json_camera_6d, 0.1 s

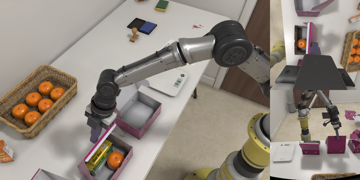R -130 154 740, -27 72 65, -84 -51 21, 0. Camera 838, 0 -64 -76
{"arm": {"position": [-0.130, 0.154, 0.740], "rotation": [-0.479, 0.482, -0.733, -0.836, -0.506, 0.213], "gripper": 0.000}}

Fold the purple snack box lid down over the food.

{"arm": {"position": [-0.107, 0.184, 0.752], "rotation": [-0.514, 0.543, -0.664, -0.840, -0.478, 0.258], "gripper": 0.000}}
